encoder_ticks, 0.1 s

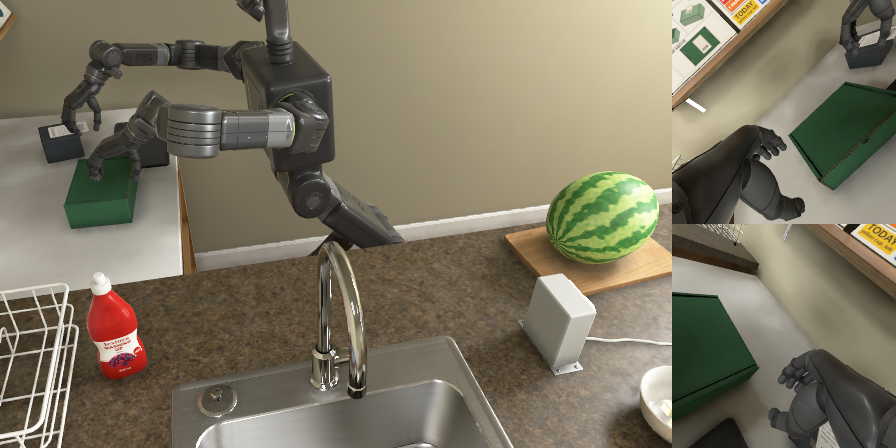R joints 68 64 -54 102 76 -66 14, 529 -299 980, 3 7 -100, 93 36 5, 36, tips 15 21 124, 21 71 126, 4 72 125, -13 72 121, -27 74 109. L joints 117 33 -110 123 57 -62 84, 457 38 1002, 13 -4 -99, -94 32 -13, 71, tips 15 -4 124, 21 -90 125, 4 -90 125, -12 -90 121, -28 -92 108. Torso joints 272. Base. Camera 391 1363 1740, -30 -75 -59, -93 36 2
2827,2773,1432,3209,2911,1302,2208,36,15,21,124,21,71,126,4,72,125,-13,72,121,-27,74,109,3383,2421,796,3444,2698,1346,3007,71,15,-4,124,21,-90,125,4,-90,125,-12,-90,121,-28,-92,108,272,0,0,2048

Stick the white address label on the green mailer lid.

2771,2854,1480,3157,3083,1380,1948,32,15,23,123,21,69,125,4,72,125,-13,72,121,-27,74,109,3383,2421,796,3443,2698,1346,3006,71,15,-4,124,21,-89,125,4,-89,125,-12,-90,121,-28,-92,108,272,0,0,2048
